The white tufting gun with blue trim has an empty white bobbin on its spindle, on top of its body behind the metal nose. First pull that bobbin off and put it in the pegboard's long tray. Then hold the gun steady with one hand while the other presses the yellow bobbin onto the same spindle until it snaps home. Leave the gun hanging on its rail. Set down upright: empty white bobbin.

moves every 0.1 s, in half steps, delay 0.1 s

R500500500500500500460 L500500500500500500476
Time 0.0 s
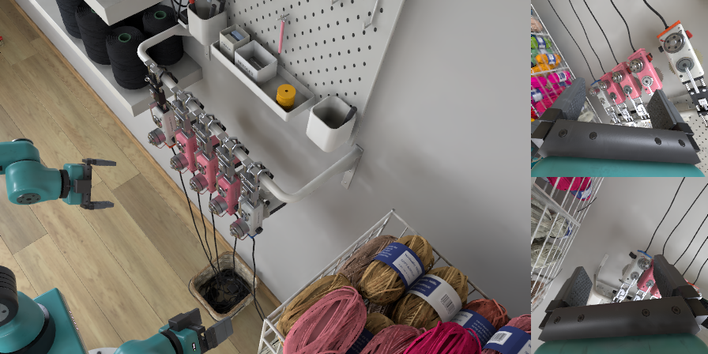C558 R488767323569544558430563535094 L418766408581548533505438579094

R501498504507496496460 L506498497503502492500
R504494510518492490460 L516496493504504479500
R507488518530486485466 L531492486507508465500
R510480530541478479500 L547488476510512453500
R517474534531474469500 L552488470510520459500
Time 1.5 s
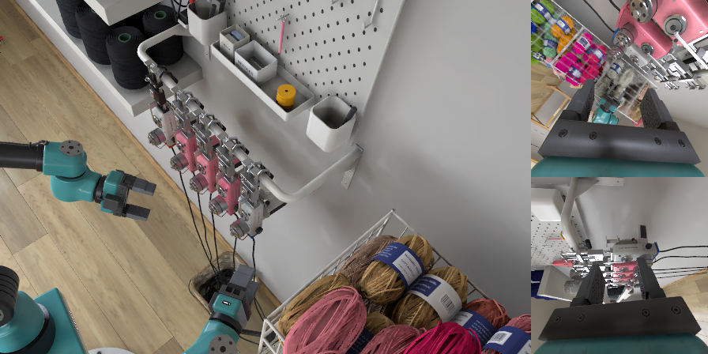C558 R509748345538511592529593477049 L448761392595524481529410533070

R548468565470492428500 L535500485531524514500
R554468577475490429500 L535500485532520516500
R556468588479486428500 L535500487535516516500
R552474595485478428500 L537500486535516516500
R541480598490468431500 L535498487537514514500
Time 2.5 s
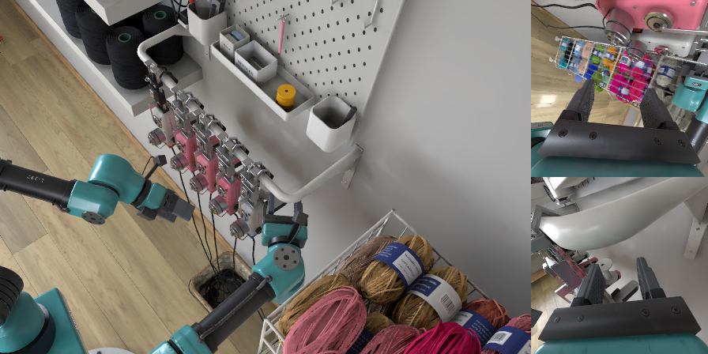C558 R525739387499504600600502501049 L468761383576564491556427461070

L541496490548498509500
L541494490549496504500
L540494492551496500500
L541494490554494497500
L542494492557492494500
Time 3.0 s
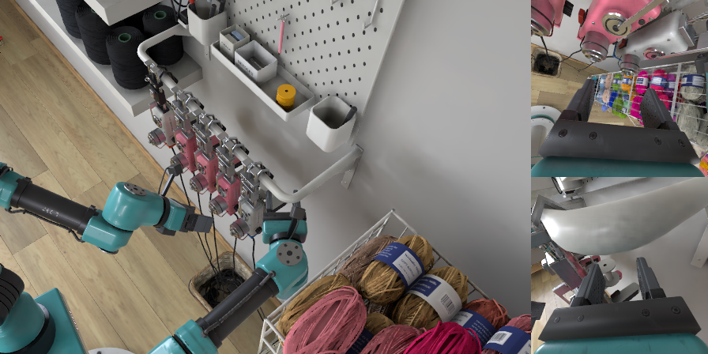C558 R524739388497503600600500503049 L479759381573563526562455435070

L547494493561492490500
L547494496564494487500
L550496499565494483500
L548498503564492479500
L541502507557494478500
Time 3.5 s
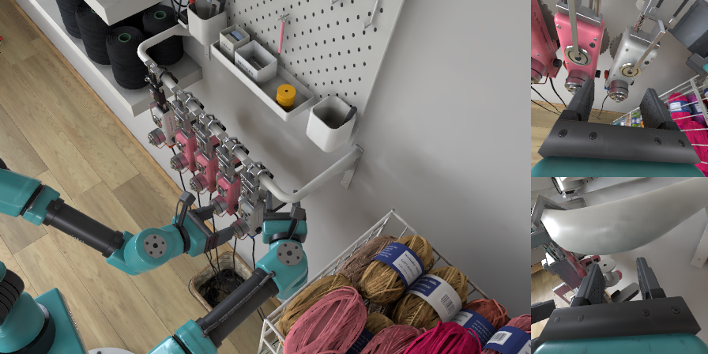C558 R524739388497503600600500503049 L492758379576527560564490424070

L530504510542494480500
L518502510527496487500
L508502506
hold
L500500500
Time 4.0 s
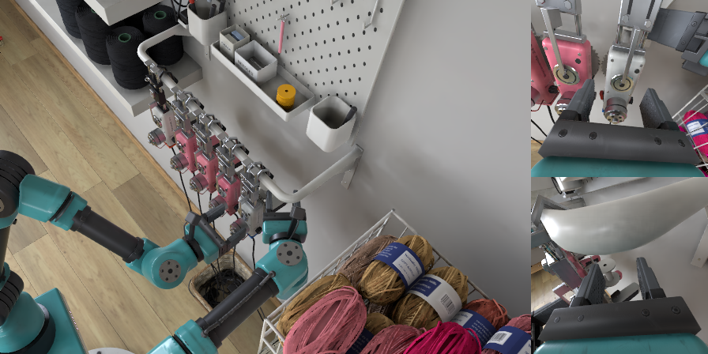C558 R524739388497503600600500503049 L497759381575506565566500424070

hold
R499500504500494500500 L506500503
R494502511503480500500 L514500509
R489504517504468499500 L524502516
R486504520506460500500 L528502520
R483506523506456500500 L527502521
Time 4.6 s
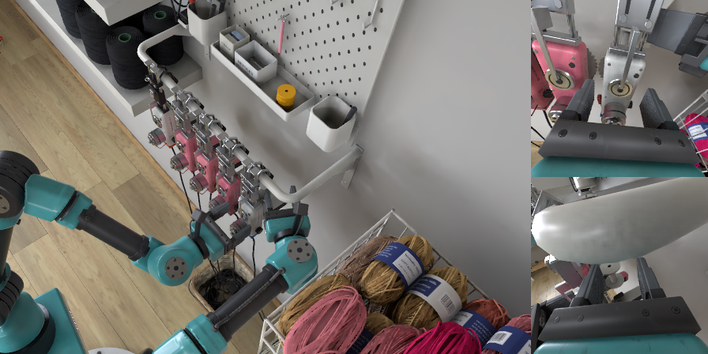C558 R522740392471500596596499529049 L502759384575506566566500425070

R480508525506458500500 L527502521
R476504527506462500500 L525502523
R477504528504474499500 L525502523
R480502525503486500500 L523500520
R484500518501492501500 L518502516
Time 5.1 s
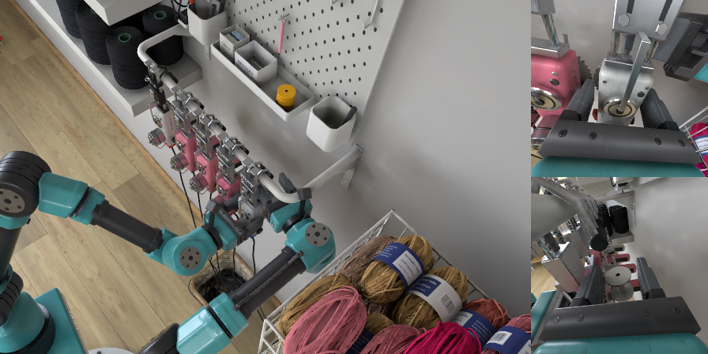C558 R516741398449497586586497551049 L508759390575506566566500425070

R491500511 L513500513
R497500506500498500500 L506500506
hold
hold
hold
R499498499500500500460 L500500500501500499460
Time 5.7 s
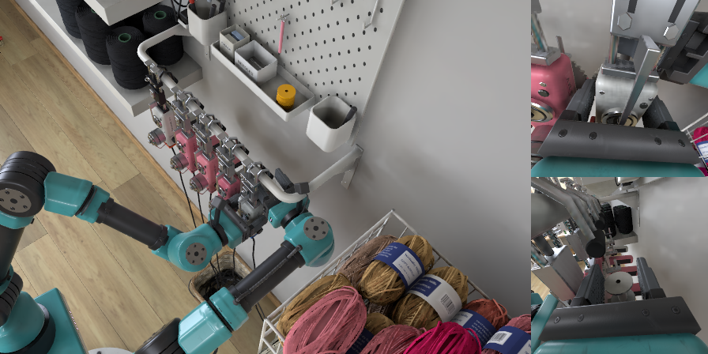C558 R515741400447497585585497553049 L510759391575506565566500424070

R497498497500500500460 L499500499501500499460
R496500499500500500460 L499500499500500500460
R499500499500500500460 L500500500500500500460
R500500500 L500500500500500500490
L500500500500500500490
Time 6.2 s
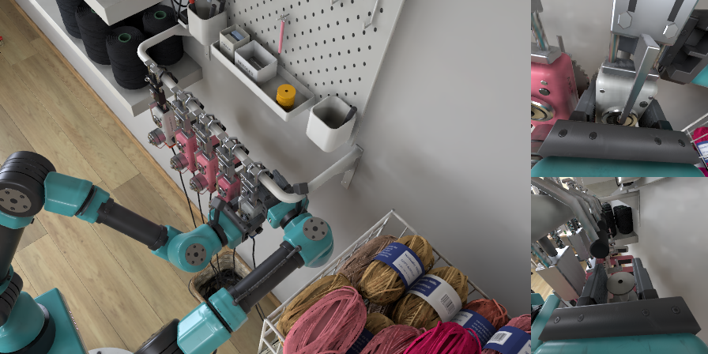C558 R515741399447497585585497553038 L510759391575505565566500425056

R500494500 L500500500500500500490
R500488500
R499480499
R499478501
R500474500
R500480500
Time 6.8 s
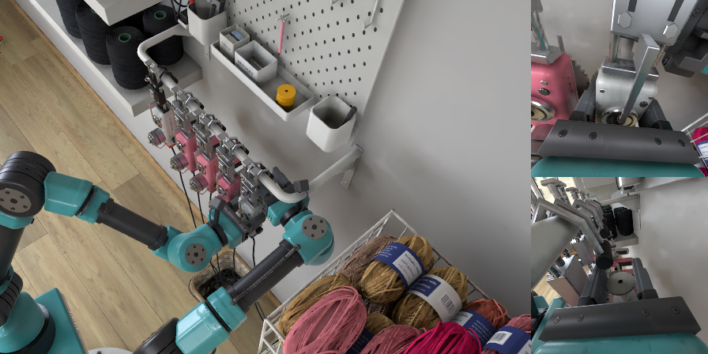C558 R515736400447497584584498553038 L510759391575505565566500424056

R499488499
R500496500
hold
hold
R509500489
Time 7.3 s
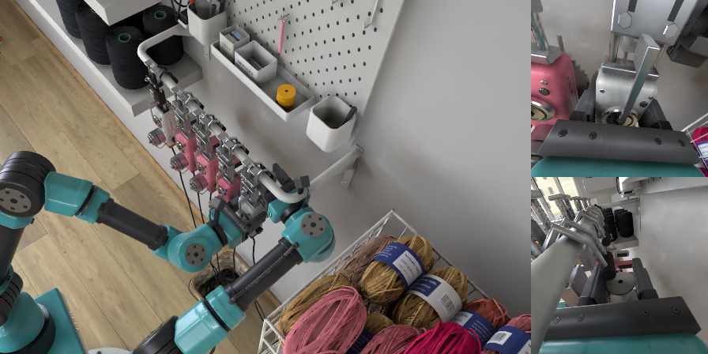C558 R514734399447497584584497553038 L510759391575505565566500424056

R516502479500502500500
R524506479501510501500
R530512487500516503500
R538518490499526501500
R544520487497536503500
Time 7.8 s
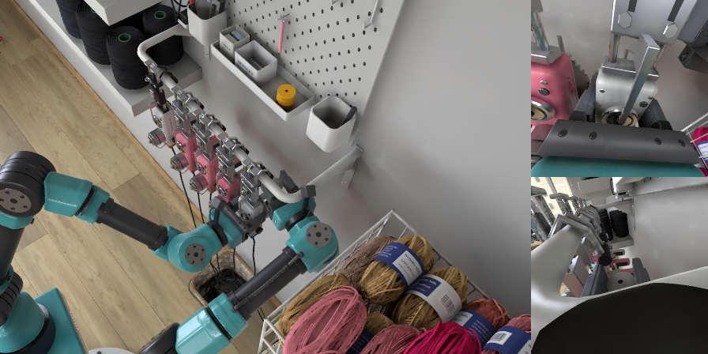C558 R521736395454496589589499546038 L510759391575505565566500424056

R537514477493544501500
R524510465487546499500
R496496448479540496500
R472488438470534496500
R451474433467524496500
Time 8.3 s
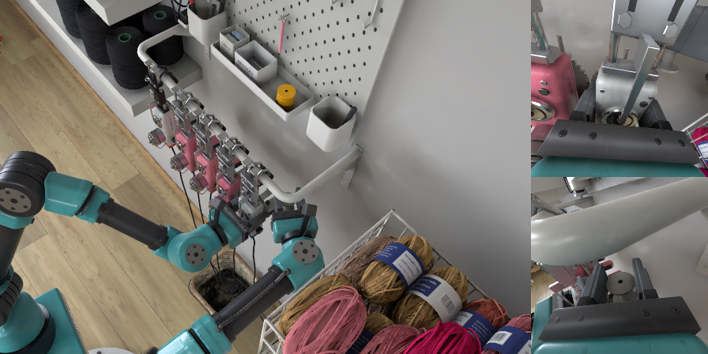C558 R525738386491508599600501509038 L510759391575505565566500424056

R439468439466516497500
R435458455466512500500
R432448469469512503500
R439434487476516501500
R449422506482520501500
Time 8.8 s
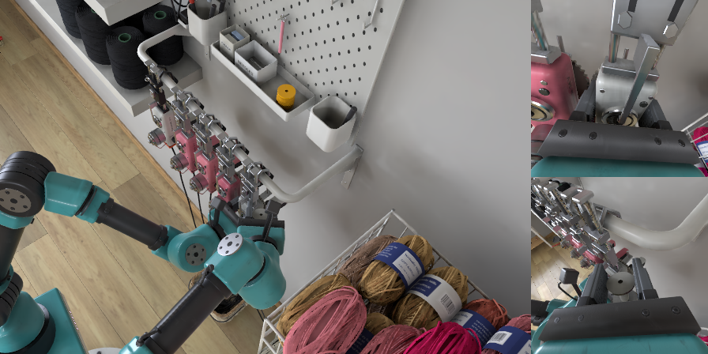C558 R508727373506537593600500493038 L510759391575505565566500424056

R459416521487522501500
R466414531492526500500
R473420544497528500500
R480426557501528499500
R486432571504528499500
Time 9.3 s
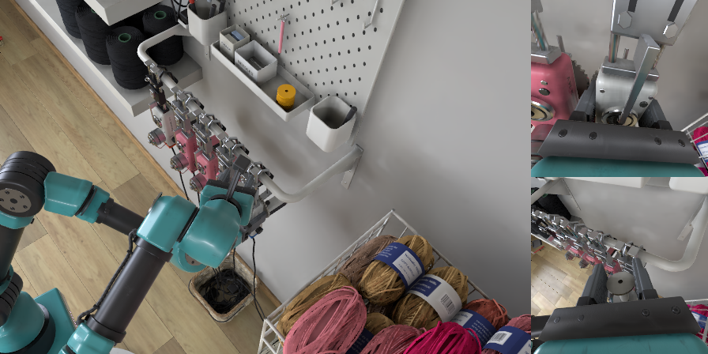C558 R498704381526546585596500471038 L510759391575505565566500424056

R491438579508530497500
R500444591514530494500
R505446596518530490500
R512452603523530486500
R518456606527528482500
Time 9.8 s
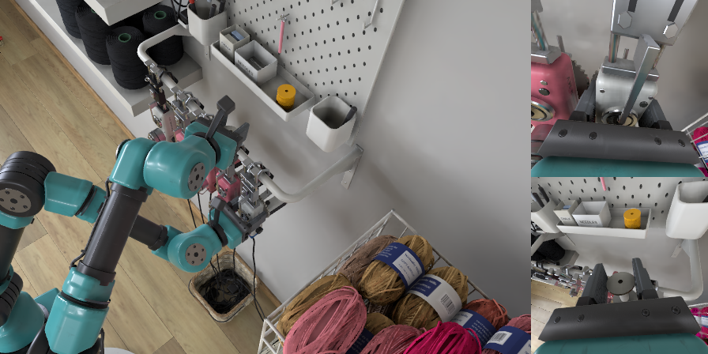C558 R497687404551534579584500446038 L510759391575505565566500424056

R528466599530522479500
R535476589530514476500
R539488565527506479500
R535496550523500483500
R532498533517496486500
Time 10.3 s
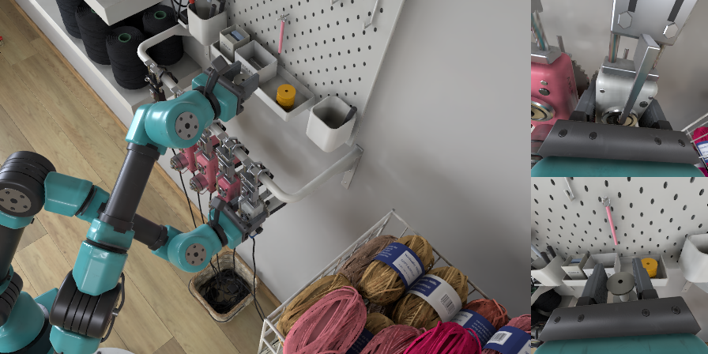C558 R504679426566504575575501434038 L510759391575505565566500424056

R530502527510496487500
R520502514506498492500
hold
hold
hold
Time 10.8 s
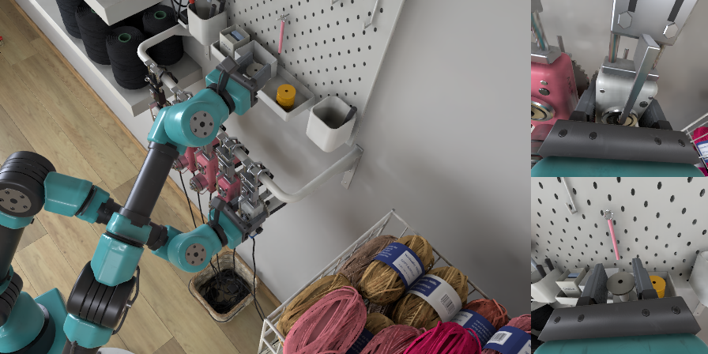C558 R509679431564494577577500436038 L510759391575505565566500424056

hold
hold
R510506510501498499500
R520514517504496496500
R528522520506490494500
R528518514507484496500
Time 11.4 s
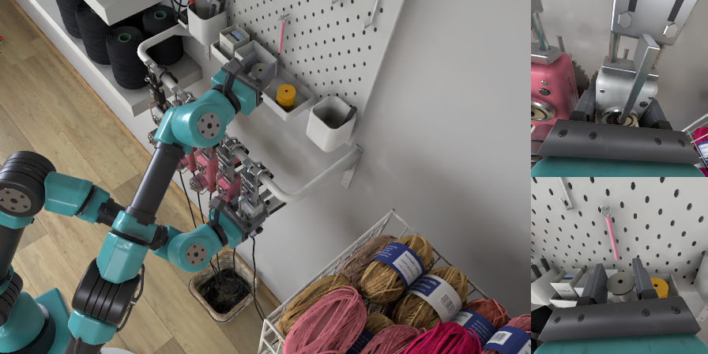C558 R513682433561490579579500439038 L510759391575505565566500424056

R527520510506486497500
R524516499
R523512492499498501500
R521508487497502503500
R517504486496504501500
